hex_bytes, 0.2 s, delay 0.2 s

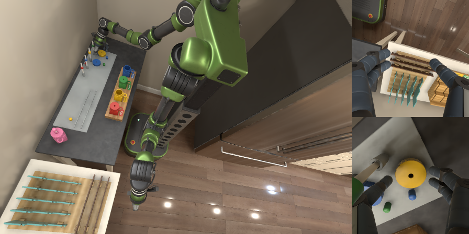R -239 1135 1051, 3 100 4, 55 -5 83, 64, tips 0 -41 145, 12 40 146, -12 41 147. L 98 861 11, 0 100 0, 9 0 -100, 70, tips 0 44 146, 12 -43 147, -12 -43 147. Base. Camera 2012, 30 85 43, 94 -33 0

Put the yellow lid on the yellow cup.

7FB8038098008008007BE80080080080080080080080080080080080080080080071C800800800800800800800800800800800800
